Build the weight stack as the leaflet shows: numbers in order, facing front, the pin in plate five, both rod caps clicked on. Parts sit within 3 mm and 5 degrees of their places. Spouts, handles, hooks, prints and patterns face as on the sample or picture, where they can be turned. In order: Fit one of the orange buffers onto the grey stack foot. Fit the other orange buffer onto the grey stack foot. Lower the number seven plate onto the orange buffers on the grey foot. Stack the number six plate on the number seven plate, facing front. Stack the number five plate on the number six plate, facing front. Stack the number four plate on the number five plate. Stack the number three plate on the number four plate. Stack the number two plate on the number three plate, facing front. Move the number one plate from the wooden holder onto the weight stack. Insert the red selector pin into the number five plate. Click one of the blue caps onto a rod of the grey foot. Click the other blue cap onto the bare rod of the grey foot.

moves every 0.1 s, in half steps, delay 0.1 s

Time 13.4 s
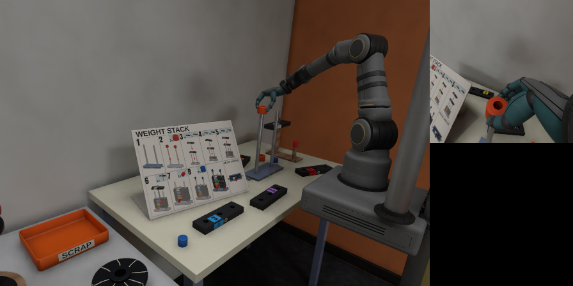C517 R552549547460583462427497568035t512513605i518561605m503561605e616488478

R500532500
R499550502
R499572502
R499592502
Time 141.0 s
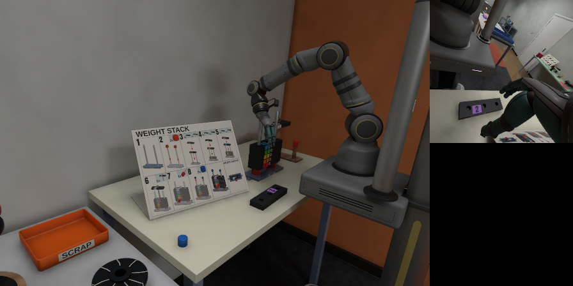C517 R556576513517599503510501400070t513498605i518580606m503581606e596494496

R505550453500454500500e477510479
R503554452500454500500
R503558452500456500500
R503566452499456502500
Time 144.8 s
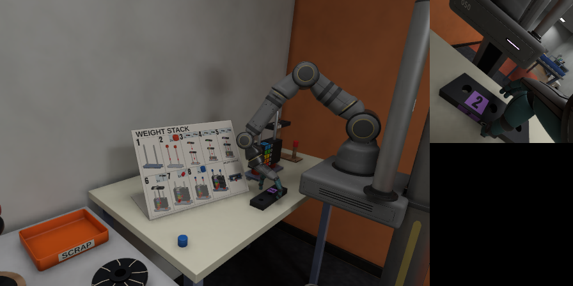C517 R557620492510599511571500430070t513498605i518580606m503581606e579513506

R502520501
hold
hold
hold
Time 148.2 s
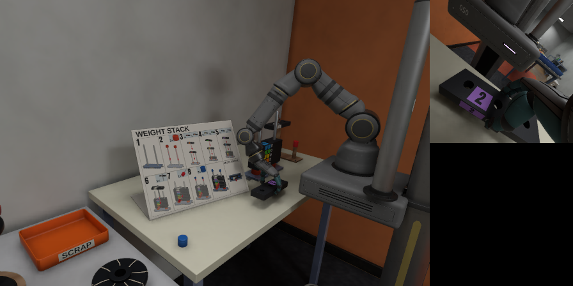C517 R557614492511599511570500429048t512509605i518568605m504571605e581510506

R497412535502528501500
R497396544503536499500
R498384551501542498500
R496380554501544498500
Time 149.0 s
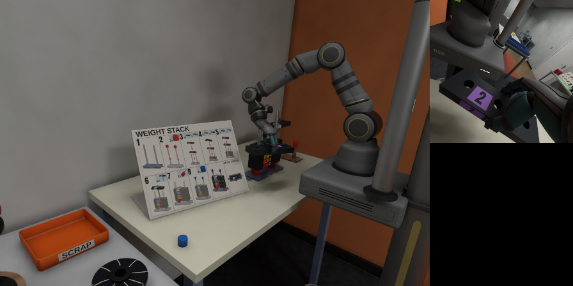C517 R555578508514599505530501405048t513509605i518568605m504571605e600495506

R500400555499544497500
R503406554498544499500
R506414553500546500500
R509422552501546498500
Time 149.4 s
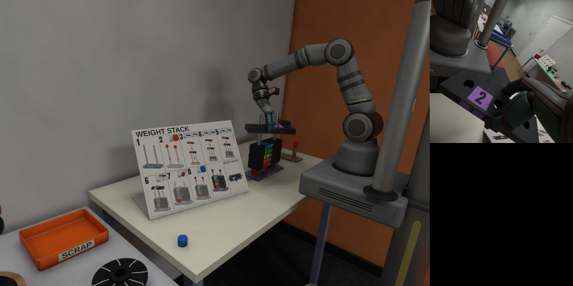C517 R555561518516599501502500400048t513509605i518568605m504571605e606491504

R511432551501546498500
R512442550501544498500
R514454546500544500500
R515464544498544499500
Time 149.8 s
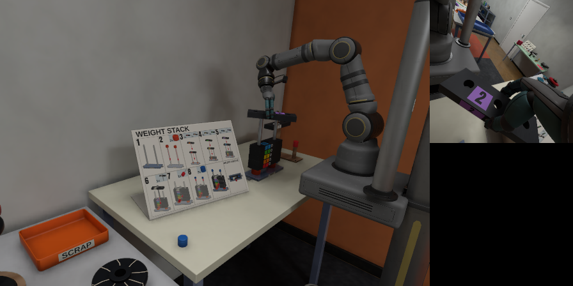C517 R557550527516599497473501404048t513509605i518568605m504571605e611490504

R513472539498546499500
R513476536500546500500
R511480531501546498500
R511482531501546498500t505540487m499482495
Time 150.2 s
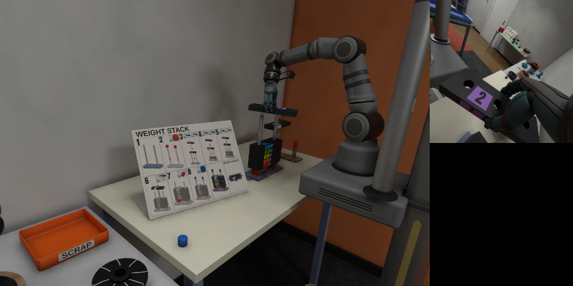C517 R559546534515599491447501415048t513509605i518568605m504571605e614489503

R508486527498546499500
R508488527500544500500
R507488526500544500500
R508490527500544500500
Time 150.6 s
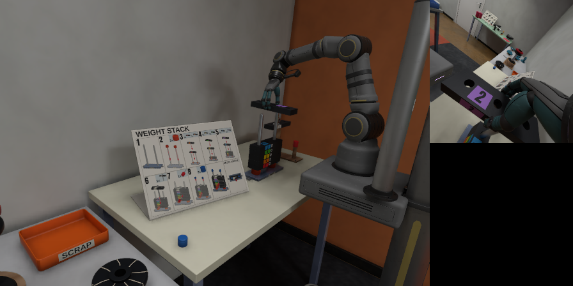C517 R561545538512598487425501434048t515509605i518568605m503570605e617487501

R507490524500546500500
R508492523498546499500
R507492522498546499500
R506494523498546499500
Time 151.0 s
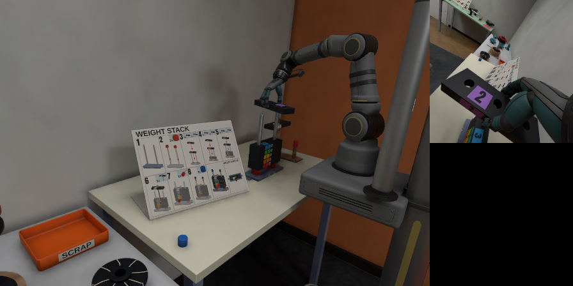C517 R562544543508598484409501458048t515509605i518568605m503570605e620486498

R506494523500544500500t502540488m501483496
R507494522500544500500
R508494520500544500500
R506494519500546500500
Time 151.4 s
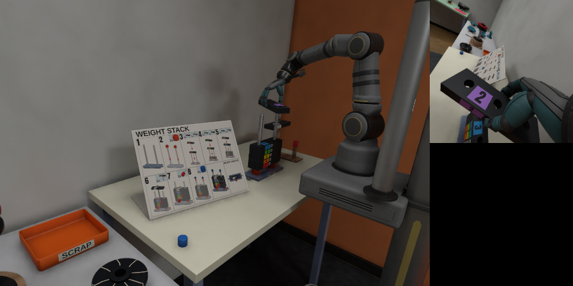C517 R563545547504598481401501485048t514508605i518568605m503570605e622485495

R505496521500546500500
R505496521500546500500
R505496521497546501500
R506496519499546502500
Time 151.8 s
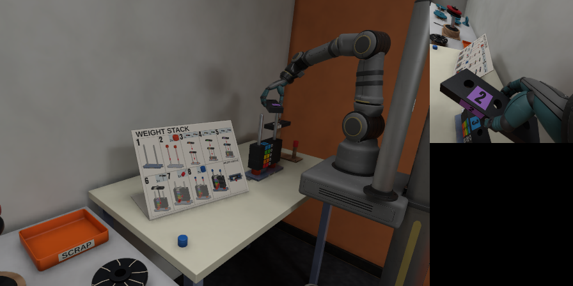C517 R563545550498598481401501514048t514508605i518568605m503571605e625484490

R506496519500544500500
R506498519500544500500
R505498521500544500500
R505498521499546502500
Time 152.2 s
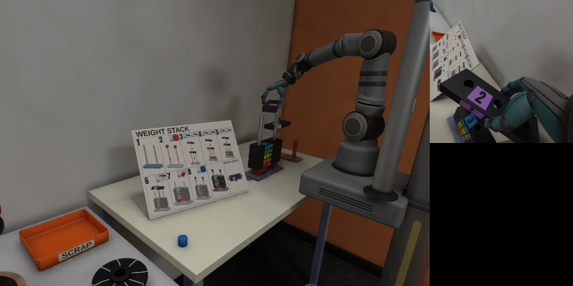C517 R564546554493598482409501541048t514508605i518568605m504571605e627484486

R506498519499544502500
R507500517499542502500
R505502516500536500500t502540488
R504504514500530500500
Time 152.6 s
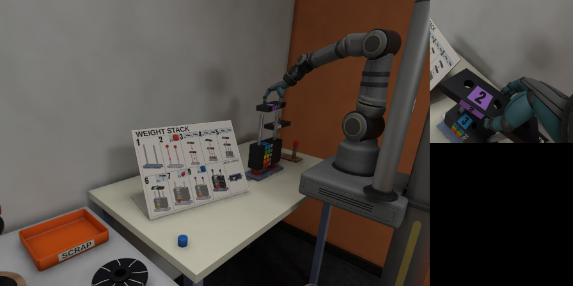C517 R564547557487598484424501565048t514508605i518568605m503571605e628484483

R504504509500520500500
R503502506500514500500
hold
R502496501
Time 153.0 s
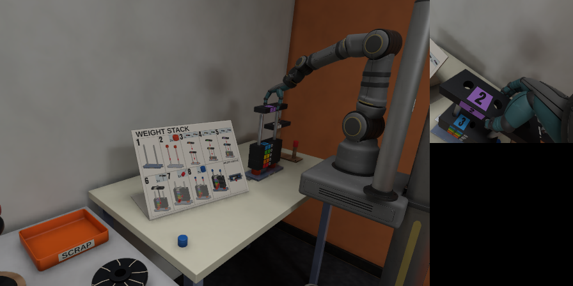C517 R564549559486598486433501574048t512509605i518568605m504571605e628484482

hold
hold
hold
hold
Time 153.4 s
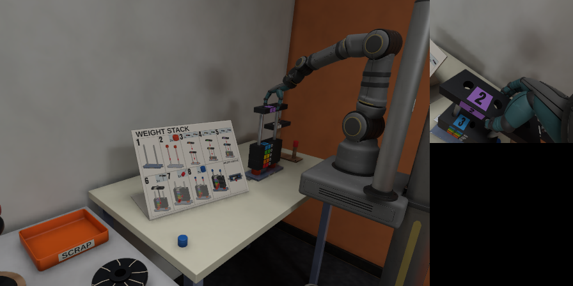C517 R564549558486598486433501574048t512509605i518568605m504571605e628484482

hold
hold
hold
hold
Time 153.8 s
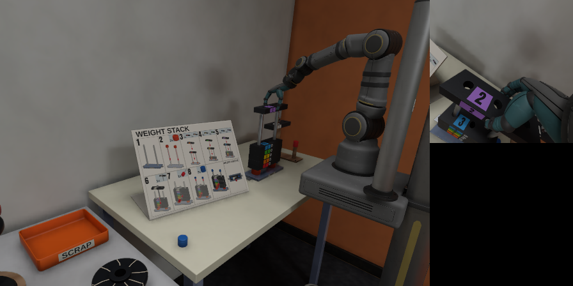C517 R564549558486598486433501574048t512509605i518568605m504571605e628484482

R502494501499500502500
R499494502496500503500
R499498502495500504500
R498504504
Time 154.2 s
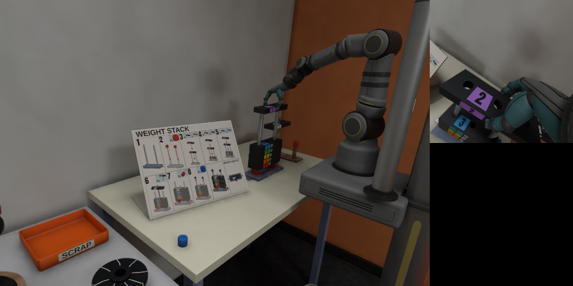C517 R564549558485598485433501574048t512509605i518568605m504571605e628484482

R499510502
R501514503
R502518501
R502522501
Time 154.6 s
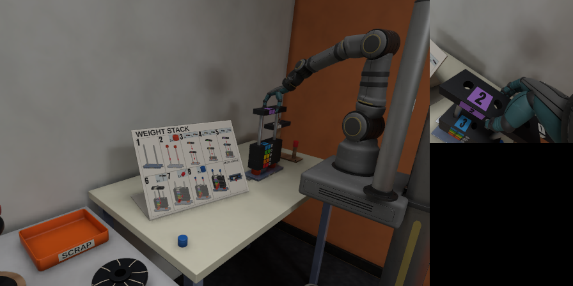C517 R564552559484597484433501574048t512509605i518568605m504571605e628484483

R502528501
R502536501
R502542501
R502546501
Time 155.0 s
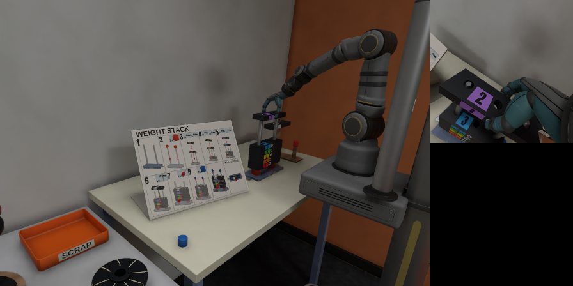C517 R564559559484597484433501574048t512509604i518568605m504571605e627484485

R502546501
R503546499
R503546499
R502548501
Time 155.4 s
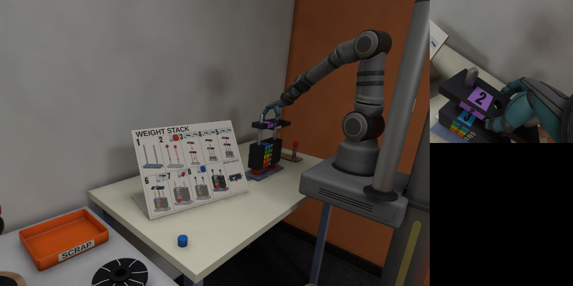C517 R564568559484597484433501574048t512509605i518568605m504571605e625484489

R502548501
R502546501
R502546501
R503548499
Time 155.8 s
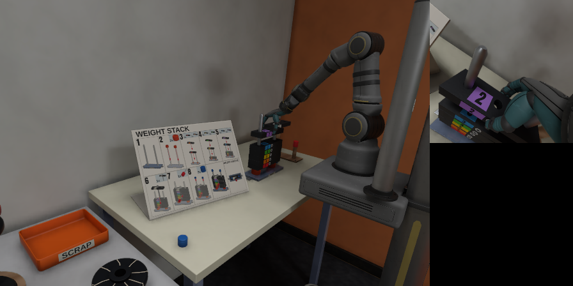C517 R564578559484597484433501574048t512509604i518568605m504571605e622485494

R503542499
R502532501499498502500
R502520501
hold
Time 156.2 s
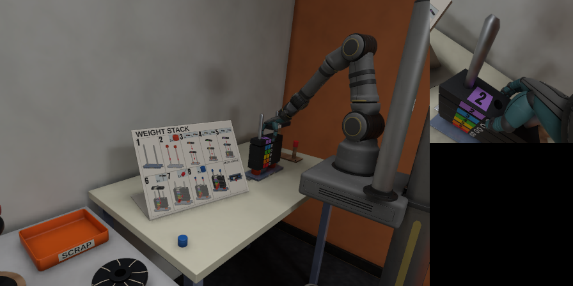C517 R564586559484597484433501574048t512508604i518568605m504571605e620487500

hold
hold
R501508498t503532493i499480496m500487498
R501506498t501511499i500493499m500496499
Rt500499500i500501500m500501500
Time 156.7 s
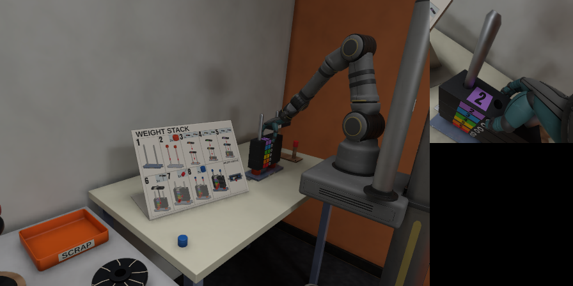C517 R564586559483597484432500574048t512508605i518568605m504571605e619487501

R502504501t500499500i500501500m500501500
R502502501t500499500i500502500m500501500
R500500500t500499500i500502500m500502500
R500490500t500495499i500505500m500506500
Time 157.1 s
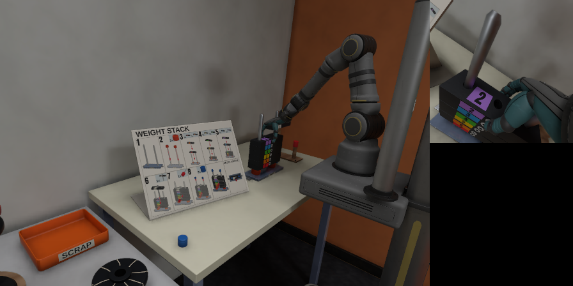C517 R564586559483597484432501574054t512505604i518571605m504573605e619487501

R498476499501500498500t500489499i500511500m500511500
R494448499t500492500m500508500
R486422497504500497500t500497500i500504500m500503500
R479400498506500497500m500498500
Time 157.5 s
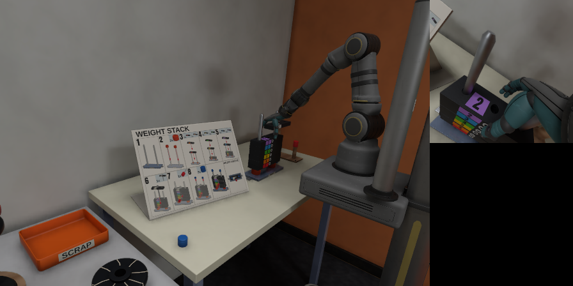C517 R563579558484597484432501574072t512497604i518581605m504582605e621486497

R474390502508500493500
R482390522511498492500t501501500m500498500
R494398545513498489500
R513418573515498490500
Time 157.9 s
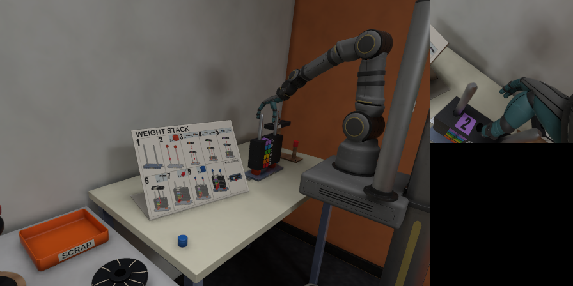C517 R559560560488599490432499573069t513498604i518580605m504580605e625484488

R528436592516498488500
R539458605515498490500
R544470609515498490500
R547482611516498491500
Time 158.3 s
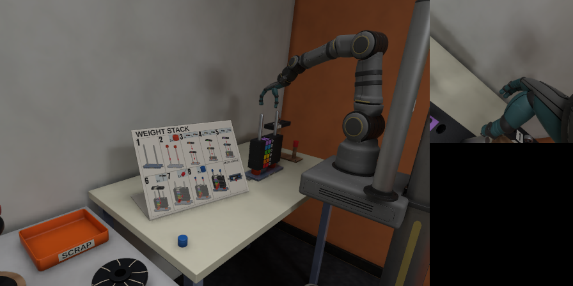C517 R565548577495600499431497572069t513499604i518580605m504580605e624485492

R552492611516498491500
R553504610516498491500
R554516608516500491500
R553532605516498491500
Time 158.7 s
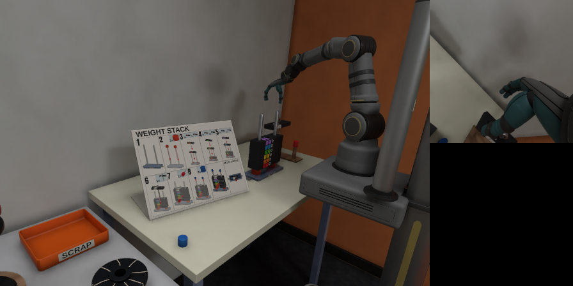C517 R574546597501600508429495571069t513499604i518580605m504580605e620487503

R555544602516498491500
R555556597516498491500
R551564591515500490500
R547570582514500491500
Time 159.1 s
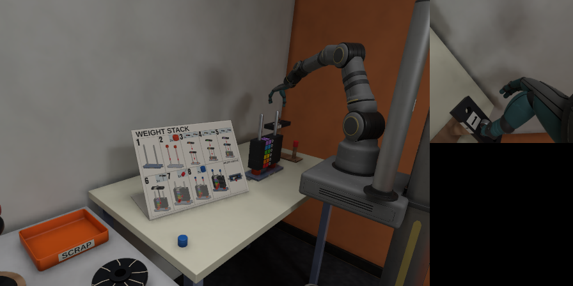C517 R584554615507598518428493569069t513499604i518580605m504580605e619493515

R540570569513500493500
R529560547509500496500
R515546526
R505528512
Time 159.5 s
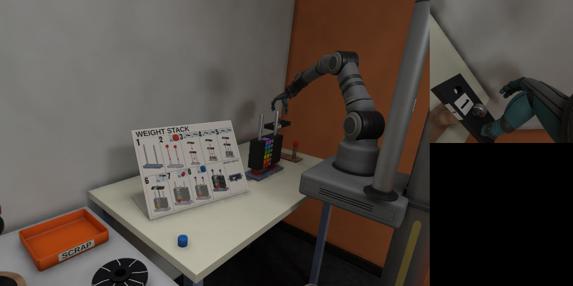C517 R591566627511596524428491569069t513499604i518580605m504580605e620500526

hold
R500504500
hold
hold
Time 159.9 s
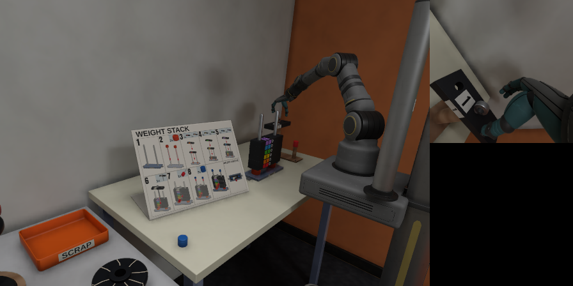C517 R592568628511596524428491569069t513499604i518580605m504580605e621501527

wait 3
R497504501
hold
hold
R500502500
hold
hold
R500512500503498499500t500508501i500494500m500495500
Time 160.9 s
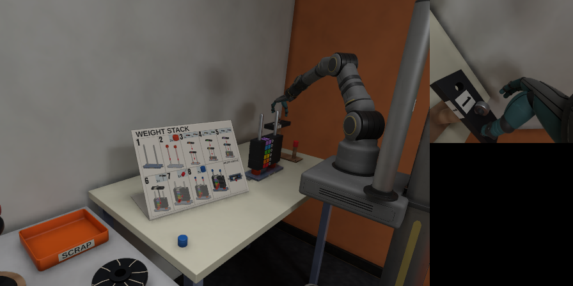C517 R591568628511596524428491569069t513499604i518580605m504580605e621501527

R499524502t500513501i500489500m500489500
R499538502t500513500i500488500m500488500
R499544502t500503500i500498500m500496500
R499540502t500509499i499494499m500497499
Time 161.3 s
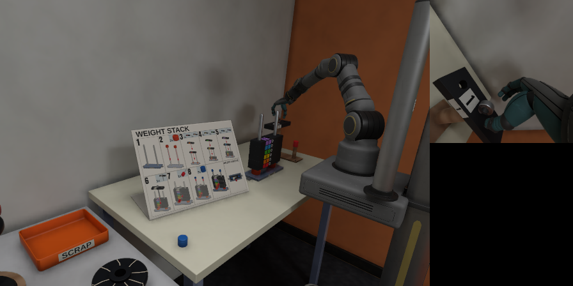C517 R591572628511596525427491568046t513510605i518569605m504569605e621502528

R500532500t499500500i500498500m500498500
R500520500t500503500i500495500m500495500
Rt501513498i500491499m500494499
Rt500501500i500498500m500498500
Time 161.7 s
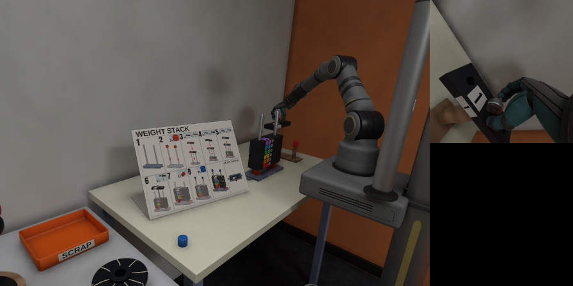C517 R591577628511596526427491568040t513513605i518565605m504566605e622504530

R500502500t500509498i500494499m500496499
Rt499494501i500503501m500501501
Rt500500501i500499501m500498501
Rt500502501i500497501m500496501
Ri500495500m500495500
